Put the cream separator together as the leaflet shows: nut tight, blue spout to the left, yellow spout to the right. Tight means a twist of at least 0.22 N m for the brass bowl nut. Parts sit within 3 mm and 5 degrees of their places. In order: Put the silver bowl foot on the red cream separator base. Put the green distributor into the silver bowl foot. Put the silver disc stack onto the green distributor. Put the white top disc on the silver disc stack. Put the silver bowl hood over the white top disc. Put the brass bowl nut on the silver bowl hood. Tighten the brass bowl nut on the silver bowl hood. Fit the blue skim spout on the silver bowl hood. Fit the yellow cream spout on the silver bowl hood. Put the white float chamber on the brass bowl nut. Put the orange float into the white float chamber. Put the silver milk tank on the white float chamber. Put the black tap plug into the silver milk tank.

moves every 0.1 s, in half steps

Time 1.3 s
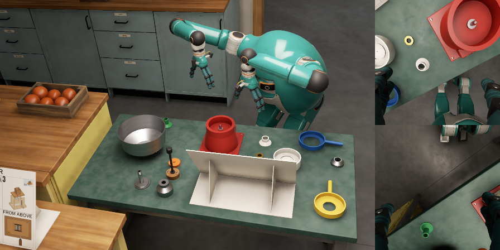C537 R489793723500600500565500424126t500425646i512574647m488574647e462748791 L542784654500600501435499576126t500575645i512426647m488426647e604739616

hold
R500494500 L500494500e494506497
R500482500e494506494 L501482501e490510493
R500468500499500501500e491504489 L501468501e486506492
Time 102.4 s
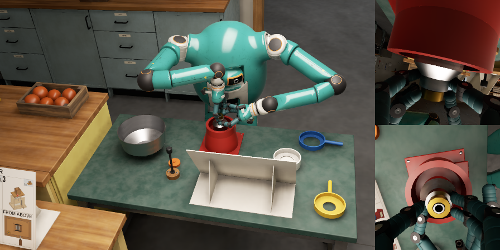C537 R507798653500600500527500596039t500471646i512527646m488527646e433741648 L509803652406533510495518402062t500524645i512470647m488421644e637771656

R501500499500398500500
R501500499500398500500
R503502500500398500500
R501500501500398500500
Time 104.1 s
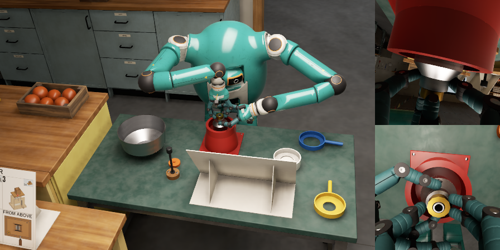C537 R508798654500600500401500514031t500476646i512524646m488523646e434743648 L509803652406533510495518402062t500524645i512470647m488421644e637771656

R500500497500508500500t500505500i500496500m500495500
R501500499500510500500t500501500i500496500m500500501
R500502500500518500500t500504498i500498499m500497499
R499502499500550500500t500511496i500493498m500492497
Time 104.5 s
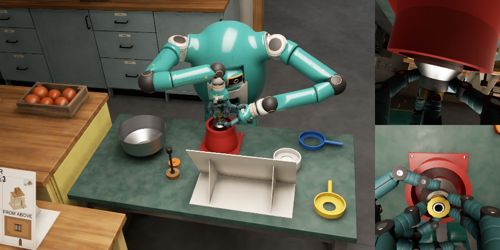C537 R508798654500600500403500523028t500477646i512522647m488523647e434743648 L509803652406533510495517402062t500524645i512470647m488421644e637771656

R500502497500584500500t500516494i500489496m500487495
R500500497500598500500t500512496i500492498m500491497
R499500499500600500500m500491497e500488500
R497500497500602500500i500492498
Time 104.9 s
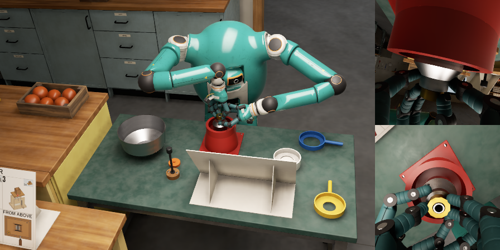C537 R508798653500600500432500573025t500479645i512521646m488521646e434742648 L509803652406533510495518402062t500524645i512470647m488421644e637771656

R499500499500602500500
R499500499500602500500t500512496
R499500499500602500500
R497500500499602499500
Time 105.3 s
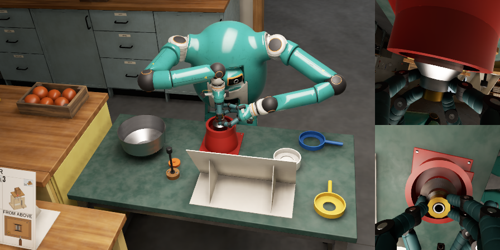C537 R507798653500600500512500599025t500479645i512521646m488521646e433742648 L509803652406533510495518402062t500524645i512470647m488421644e637771656

R497500500499602499500
R497500500500600500500i500491497m500490497e499490501
R497500500500600500500
R499500501500602500500t500513496i500490497
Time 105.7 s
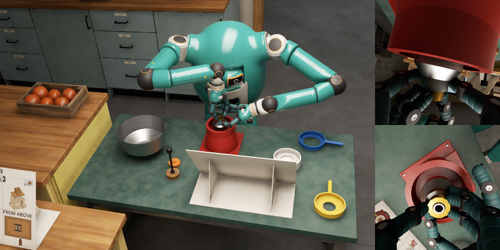C537 R507798653500600500577500563025t500479645i512521646m488521646e433740648 L509803652406533510495517402062t500524645i512470647m488421644e637771656

R499500501501602499500t500514495i500489497m500488497
R500500500501602499500t500515494i500488496m500487496
R500500500500602500500t500516494
R500500500500602500500e501488501
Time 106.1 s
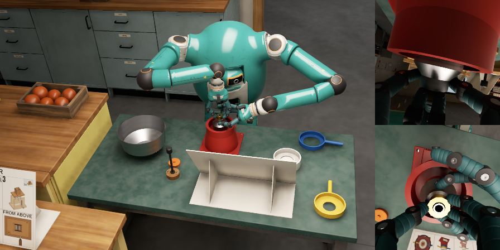C537 R507798654500600500600500491024t500479645i512521646m488521646e433740648 L509803652406533510495517402062t500524645i512470647m488421644e637771656

R500500500499602499500
R500500500500602500500
R501500501500602500500
R501500501500602500500
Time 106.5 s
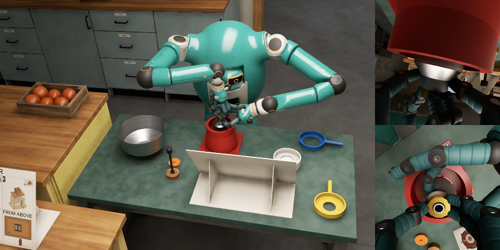C537 R507799654500600500566500424024t500479645i512521646m488521646e433738648 L509803652406533510495518402062t500524645i512470647m488421644e637771656

R500500500500600500500
R501500499500600500500e504492499
R501500499500602500500
R501500499500602500500
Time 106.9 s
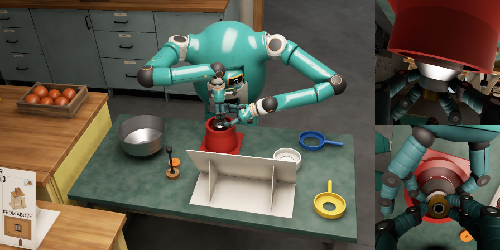C537 R508799654500600500495500400024t500479645i512521646m488521646e433737648 L509803652406533510495518402062t500524645i512470647m488421644e637771656

R501500499500602500500
R501500499499602499500e501488501
R501500499499598499500
R500500497500582500500
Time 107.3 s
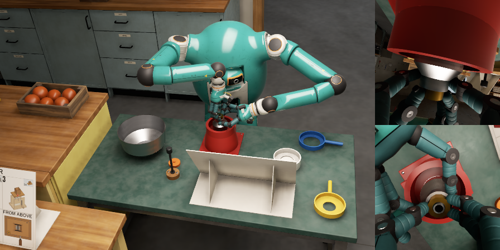C537 R508799654500600499428500431024t500479645i512521646m488521646e434735648 L509803652406534510495517402062t500524645i512470647m488421644e637771656

R500500497501562499500
R501500499501534499500
R500500500500512500500
hold
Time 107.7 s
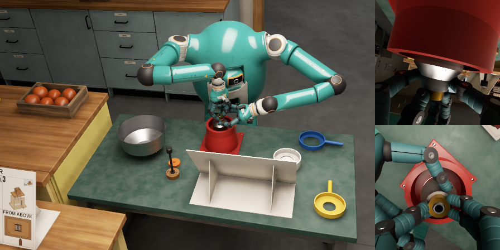C537 R508799654500600500411500455024t500479645i512521646m488521646e434735648 L509803652406534510495517402062t500524645i512470647m488421644e637771656

hold
R499500499500496500500t500512496i500491497m500490497
R499500499500494500500t500504499i500497499m500497499
R500500500500492500500t500499500i500501500m500501500
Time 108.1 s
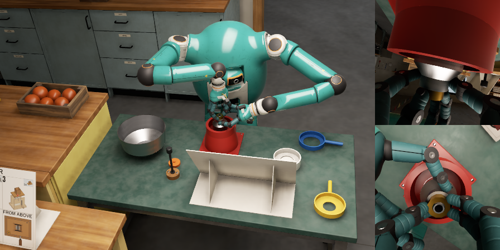C537 R508799654500600500412500453025t500479645i512521646m488521646e434735648 L509803652406533510495517402062t500524645i512470647m488421644e637771656

R500500500501482499500t500498500i500502500m500503500
R500500500501448499500t500497500i500503500m500504500
R499500499500412500500t500496500i500504500m500504500
R500500500500396500500t500495500i500505500m500505500e500502500
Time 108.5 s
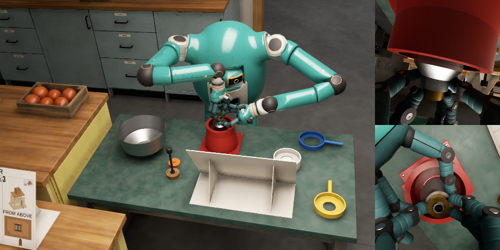C537 R508798654500600500436500423032t500475646i512524646m488524646e434736648 L509803652406534510495517402062t500524645i512470647m488421644e637771656

R499500501500394500500i500503500m500503500
R497500500500394500500
R497502500500392500500
R499502499501392501500
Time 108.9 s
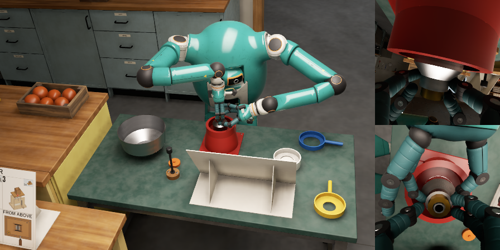C537 R507799654501600500511500401039t500472646i512527646m488527646e433737648 L509803652406534510495517402062t500524645i512470647m488421644e637771656

R499500499500394503500e501500499
R499500499500394500500
R497500497500394500500
R499500496500392500500
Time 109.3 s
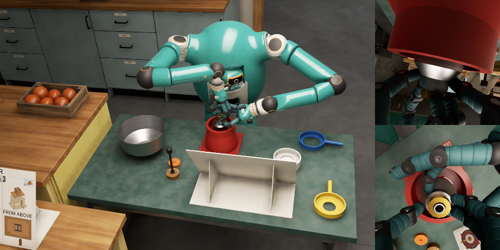C537 R507798654500600500579500439039t500471646i512527646m488527646e433738648 L509803652406533510495517402062t500524645i512470647m488421644e637771656

R500500497500392500500
R500500497501394501500
R500500497501394501500e501500499
R500500497500392500500
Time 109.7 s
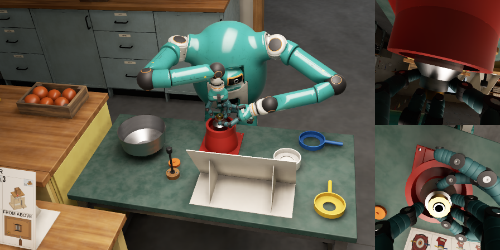C537 R507798654500600500599500516039t500471646i512527646m488527646e433740648 L509803652406533510495518402062t500524645i512470647m488421644e637771656

R500500497500392500500
R501500499500394500500
R501502499500394500500
R501502499500392500500e503500500
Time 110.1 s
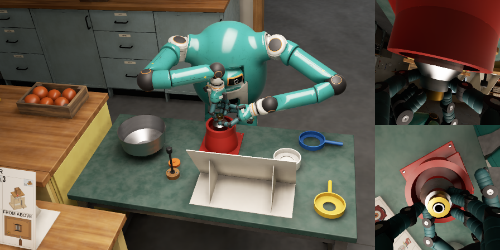C537 R507798653501600500556500583039t500471646i512527646m488527646e433741648 L509803652406533510495518402062t500524645i512470647m488421644e637771656

R501500499500394500500
R501500499499394501500
R501502499500392503500
R501500499501392501500
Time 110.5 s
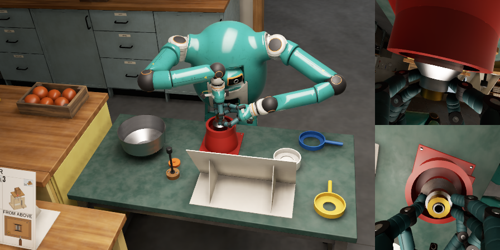C537 R507799653500600500479500598039t500471646i512527646m488527646e433742648 L509803652406533510495518402062t500524645i512470647m488421644e637771656

R503500500500394500500
R501500501500394500500e500500500
R501500501500396500500
R500500500500414500500
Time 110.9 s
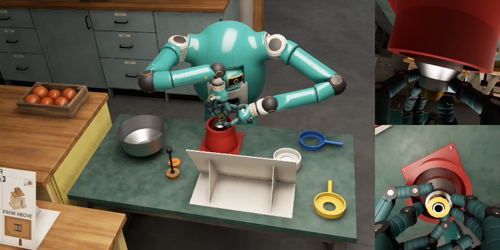C537 R508798653500600500415500553039t500471646i512527646m488527646e434743648 L509803652406534510495517402062t500524645i512470647m488421644e637771656

R500502500500438500500
R500500500500466500500
hold
hold
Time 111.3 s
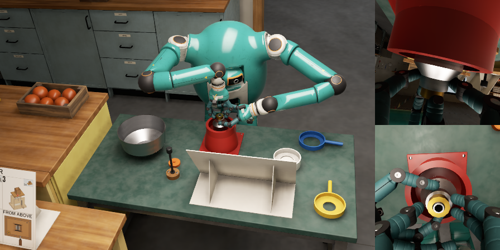C537 R508798654500600500403500526039t500471646i512527646m488527646e434743648 L509803652406533510495518402062t500524645i512470647m488421644e637771656

hold
R499502499500504500500t500505500i500496500m500496500
R499502499500506500500
R501500499500506500500t500505500i500496500m500496500
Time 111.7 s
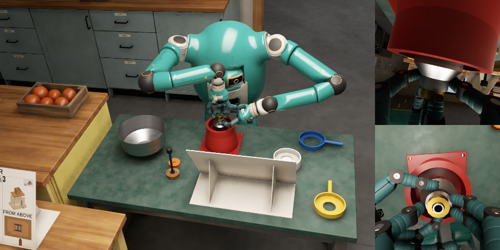C537 R508799654500600500404500528033t500475646i512525646m488525646e434743648 L509803652406533510495518402062t500524645i512470647m488421644e637771656

R501500499500508500500t500505500i500496500m500496500
R500500500500510500500t500505500i500496500m500496500
R499500499500518500500t500501500i500501500m500496500
R499500499500550500500t500511496i500493498m500493498
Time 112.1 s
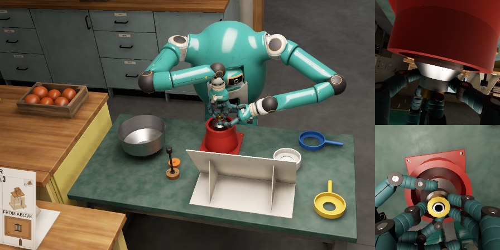C537 R508798654500600500407500537028t500477646i512523647m488523647e434743648 L509803652406533510495517402062t500524645i512470647m488421644e637771656

R500502497500582500500t500522491i500485495m500485495
R500502497500596500500t500530485i500478491m500479491e497490500
R497500497500600500500t500528486i500479492
R497500500500600500500t500528486i500478492m500478492
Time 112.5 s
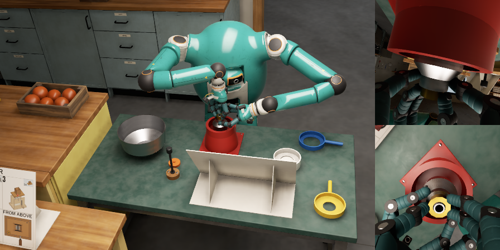C537 R508799653500600500451500587023t500480645i512521646m488521646e434742648 L509803652406533510495518402062t500524645i512470647m488421644e637771656

R497500500500600500500
R497500500499600499500
R497500500499598499500
R497500500501598499500
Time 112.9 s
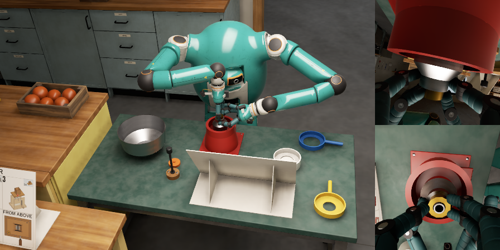C537 R507799653500600499523501597023t500480645i512521646m488521646e433742648 L509803652406533511495517402062t500524645i512469647m488421644e637771656

R497500500501600499500e499490501
R499500501500600500500
R499500501500600500500
R500500500500600500500
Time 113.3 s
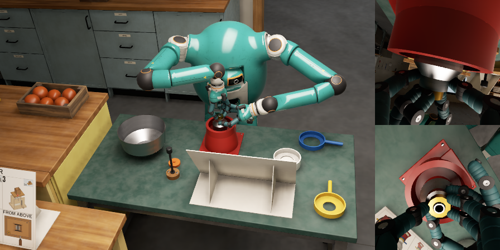C537 R507799653500600500584500555023t500480645i512521646m488521646e433740648 L509803652406533511495517402062t500524645i512469647m488421644e637771656

R500500500500600500500 L503514500
R500500500500600500500
R500500500499600501500
R501500501499600501500
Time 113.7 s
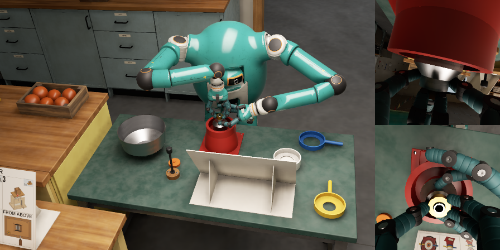C537 R507799654500600500598500482023t500480645i512521646m488521646e433740648 L509803652406534510495517402062t500524645i512470647m488421644e637771656

R501500501500598500500e501488501
R500500500500592500500
R500500500500586500500
R501500499500578500500
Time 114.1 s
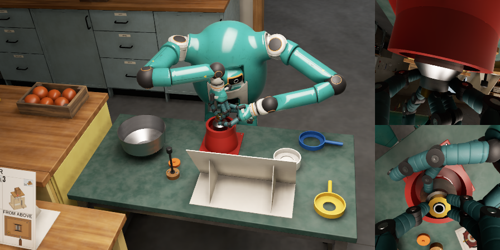C537 R507799654500600500564500423023t500480645i512520646m488521646e433738648 L509803652406534511495517402062t500525645i512470647m488421644e637771656

R501500499500568500500
R501500499500558500500
R499500499500548500500
R500500497500528500500
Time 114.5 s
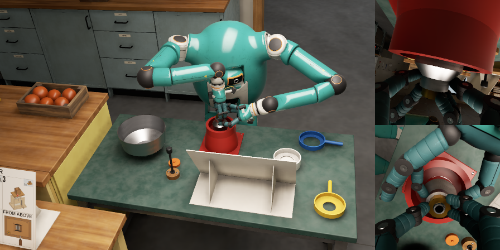C537 R507799654500600500526500403023t500480645i512520646m488521646e433738648 L510803652406534511495517402063t500525645i512470646m488421644e637771656

hold
R499500499500504500500
hold
hold
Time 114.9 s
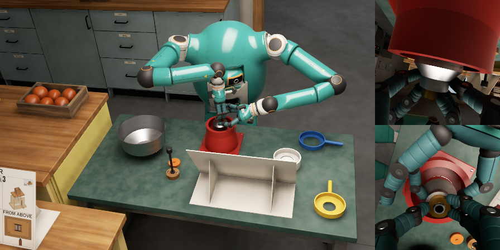C537 R507799654500600500522500402023t500480645i512520646m488521646e433738648 L509803652406534511495517402063t500525645i512469646m488421644e637771656

R499500499500512500500
R499502499500522500500m500477491
R499502499500526500500
R499500499500526500500
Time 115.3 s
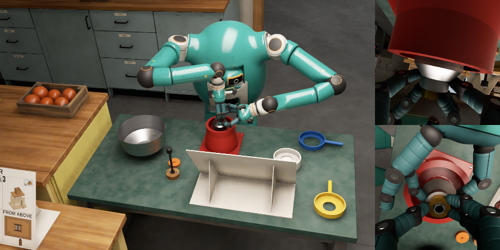C537 R508799654500600499510499400023t500480645i512520646m488521646e433738648 L509803652406534511495517402063t500526645i512469646m488421644e637771656

R499500499501518499500
hold
R499502499500502500500
hold
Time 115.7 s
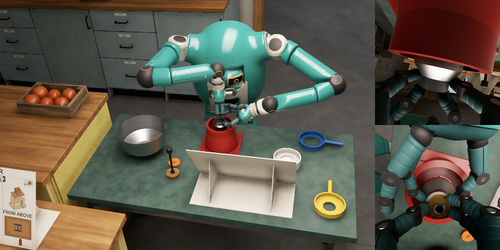C537 R508799654500600500503500400023t500480645i512520646m488521646e433738648 L509803652406534511495517402063t500526645i512469646m488421644e637771656

R499500499500504500500
R499500499500512500500
R500500497500522500500
R500500497500526500500
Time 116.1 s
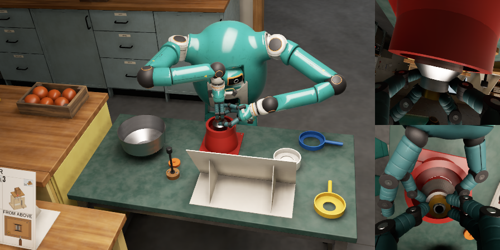C537 R508799654500600499495499400023t500480645i512520646m488521646e433737648 L510803652406534511495517402063t500526645i512469646m488421644e637771656

R499500499501526499500
hold
R499502499500506500500
hold
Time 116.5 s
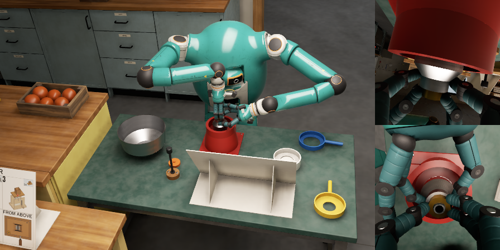C537 R508799654500600500484500401023t500480645i512520646m488521646e433737648 L509803652406534511495517402063t500526645i512469646m488421644e637771656

hold
R499500499500512500500e500492500
R499500499500524500500
R499500499500528500500
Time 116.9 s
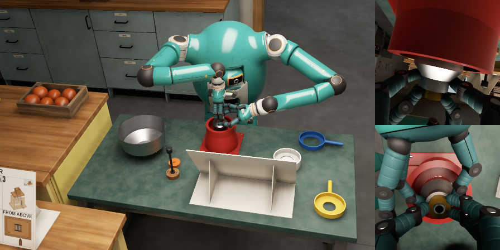C537 R508799654500600499476499403023t500480645i512520646m488521646e434736648 L509803652406534511495517402063t500526645i512469646m488421644e637771656

R499500499501524499500
R499500499501516499500
hold
hold
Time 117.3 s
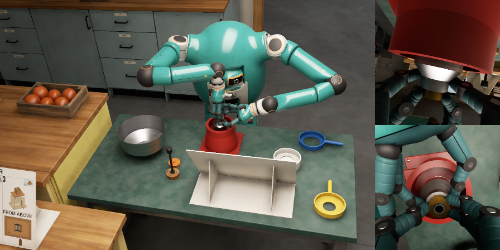C537 R508799654500600500465500406023t500480645i512520646m488521646e433736648 L509803652406534511495517402063t500526645i512469646m488421644e637771656

R499502499500512500500
R499502499500524500500
R499500499500528500500
R499500499500524500500
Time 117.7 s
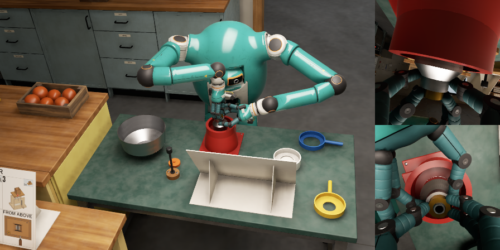C537 R508799654500600500454500411023t500480645i512520646m488521646e433736648 L510803652407534511495517402063t500526645i512469646m488421644e637771656

R499502499500516500500
hold
hold
R499502499500498500500t500521491i500484494m500482493
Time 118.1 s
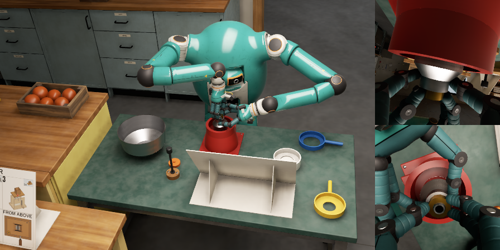C537 R508799654500600500448500415023t500480645i512520646m488521646e434736648 L509803652406534511495517402063t500526645i512469646m488421644e637771656

R499502499500494500500t500507498i500495499m500494499
R499502499500492500500t500499500i500501500m500501500
R499502499501486499500t500498500i500502500m500502500
R499502499501464499500t500497500i500503500m500504500
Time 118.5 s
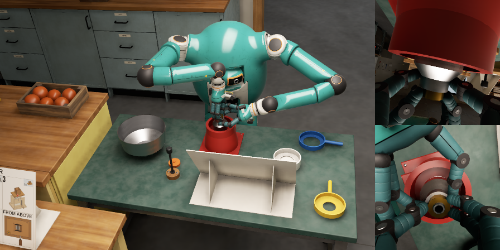C537 R508799654500600500454500411027t500478645i512522646m488522646e433736648 L509803652406534511495517402063t500525645i512469647m488421644e637771656

R499502501501440501500t500497500i500504500m500504500
R499502501501428501500t500495500i500506500m500505500
R499502499500426500500i500504500m500503500e499500501
R499500499500428500500
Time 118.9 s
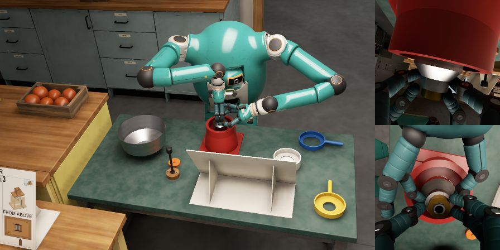C537 R507799654500600500496500400035t500474645i512526646m488527646e433737648 L509803652406534511495517402063t500525645i512469647m488421644e637771656

R499498499500428500500
R499500499500434500500
R499500499500446500500
R500502500500468500500
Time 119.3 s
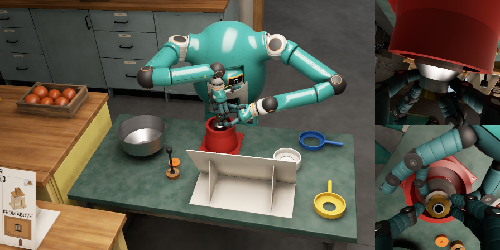C537 R507799654500600500549500413038t500472645i512527646m488527646e433738648 L509803652406534511495517402063t500525645i512469647m488421644e637771656

hold
hold
hold
Rt500505500i500496500m500495500
hold
